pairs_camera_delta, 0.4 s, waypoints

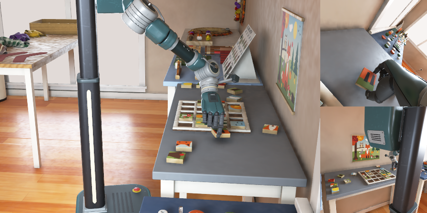R 199 87 1514, 0 95 31, 13 31 -94, 32, tips 15 15 124, 15 79 125, 6 44 70, -10 40 62, -21 39 56. Base. Camera 589, 0 -95 -31

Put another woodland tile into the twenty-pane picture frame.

position x=-24 y=-50 z=+49 rotation rx=-0.4 ry=-18.9 rz=-4.1 grip=-14 thumb thumb_x=+1 thumb_y=+10 thumb_z=-1 index index_x=+1 index_y=-10 index_z=-1 middle middle_x=+0 middle_y=+0 middle_z=-4 ring ring_x=+0 ring_y=+0 ring_z=-4 little little_x=+0 little_y=+1 little_z=-3 | base forward=+0 left=+0 turn_left=+0.0
